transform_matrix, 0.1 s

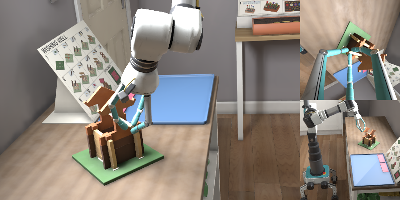R 571 59 937, 32 -33 -89, 62 -64 46, 13, tips 0 -13 199, 11 5 199, -12 6 199. Base. Camera 315 948 1383, 20 -90 -38, -98 -18 -10
matrix: 0.716 0.622 0.318 0.571 0.698 -0.637 -0.326 0.059 0.000 0.456 -0.890 0.937; gripper: 0.013; thumb: 0.000 -0.013 0.199; index: 0.011 0.005 0.199; middle: -0.012 0.006 0.199
base: 0.000 0.000 0.000

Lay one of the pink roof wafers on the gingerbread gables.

matrix: 0.716 0.622 0.319 0.570 0.698 -0.637 -0.327 0.059 0.000 0.456 -0.890 0.937; gripper: 0.017; thumb: 0.000 -0.015 0.199; index: 0.013 0.007 0.199; middle: -0.013 0.007 0.199
